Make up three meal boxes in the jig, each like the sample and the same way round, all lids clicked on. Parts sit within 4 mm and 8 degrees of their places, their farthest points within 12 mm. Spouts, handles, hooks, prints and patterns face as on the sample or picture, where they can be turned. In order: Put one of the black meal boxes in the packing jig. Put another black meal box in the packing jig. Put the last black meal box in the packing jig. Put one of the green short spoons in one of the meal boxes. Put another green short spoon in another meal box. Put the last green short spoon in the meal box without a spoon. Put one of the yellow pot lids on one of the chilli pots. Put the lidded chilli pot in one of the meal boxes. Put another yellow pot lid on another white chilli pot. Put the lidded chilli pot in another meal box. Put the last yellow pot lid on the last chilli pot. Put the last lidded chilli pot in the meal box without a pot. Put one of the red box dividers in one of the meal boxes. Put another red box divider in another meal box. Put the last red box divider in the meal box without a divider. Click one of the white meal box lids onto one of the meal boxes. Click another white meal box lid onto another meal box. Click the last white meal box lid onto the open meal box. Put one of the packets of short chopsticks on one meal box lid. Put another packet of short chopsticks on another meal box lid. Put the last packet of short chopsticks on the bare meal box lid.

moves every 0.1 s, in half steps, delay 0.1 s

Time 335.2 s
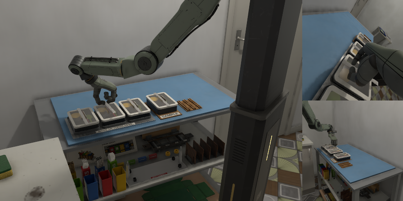C526 R440675591502600497589500546000t523542629i525568631m508554576r487552568e493600545

R500520500
R500510500
R500502500
hold
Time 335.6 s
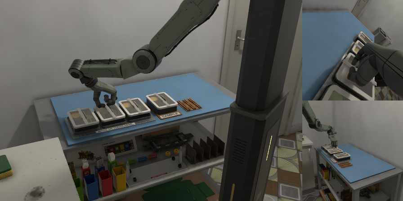C526 R440678591502600497588500547000t523542629i525568631m508554576r487552568e491598545

hold
hold
R500500500
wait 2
Ri500497499
Rt500501500i500499500
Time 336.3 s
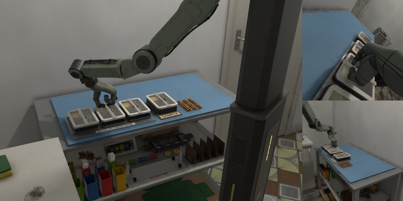C526 R440678591502600497589500547000t523542629i525568631m508554576r487552568e491599545

Rt500499500i500501500
hold
Rt500499500i500501500
Rt500498500i500502500
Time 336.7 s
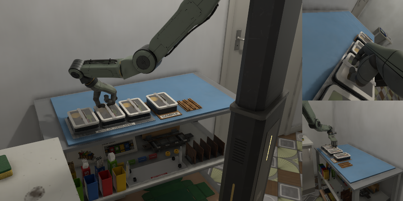C526 R440678591502600497589500547001t523541629i524569631m508554576r487552568e491599545

Rt500496500i500504500
Rt500495500i499507500m500499504r500499503
Rt500497500m500499508r500498507
Ri499503500m500498509r500497508
Rm500500507r500498507
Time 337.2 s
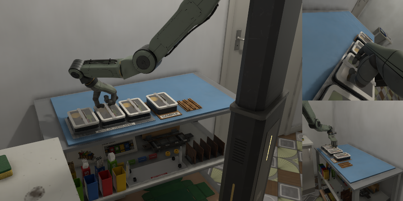C526 R440678591502600497589500547008t522537629i524575630m508552582r487550573e491599545

Rm500500505r500499505
Rm500501504
hold
hold
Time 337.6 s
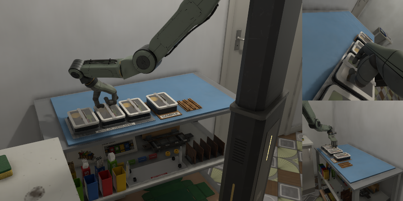C526 R440678591502600497589500547008t522537629i524576630m508552588r487548579e491599545

R500482500
R502464501t500498500i500502500
R508456507500492500500t500495500i499506500
R516458512500482500500t500491502i499509500
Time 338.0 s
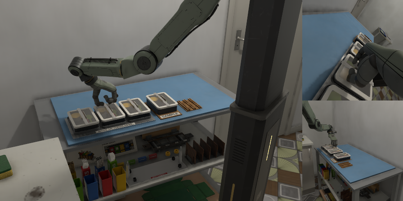C526 R440674591502600497589500547009t522536629i523576630m508553589r487548579e493600545

R527464518502472501500t500490501i499510500
R534472522503466499500t499490502i498510503
R535476523501462498500t497489507i498508507
R534476525500462500500t495489513i497511514
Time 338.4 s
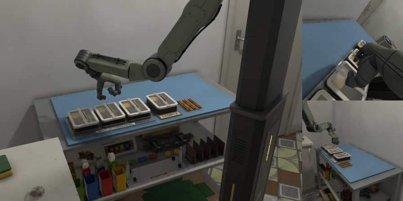C526 R445666595502600498578500563025t522526630i522587631m508553589r487548579e503607541

R536476526502462501500t498489515i498509514
R537476524502462501500
R535476523502464501500i500502504
R534476525502464501500t500498501
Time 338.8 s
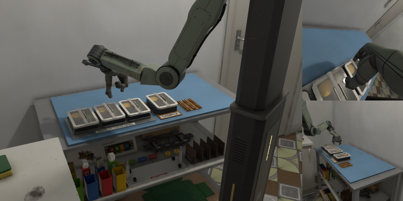C526 R453661600502600498556500583045t519512646i519600647m508553589r487548579e516613538

R534476525502462501500t501500500
R534476525502464501500t501500500
R534474525502464501500
R534474525502464501500
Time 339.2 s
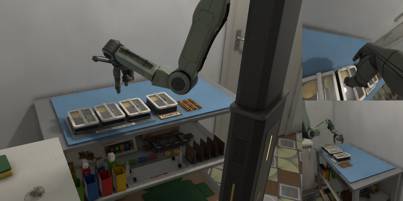C526 R461655606501600499531500595046t520511647i519600649m508553589r487548579e528617535

R535476523502464501500t499500500
R534478522500464500500
R527480521500468500500
R520484517501476503500
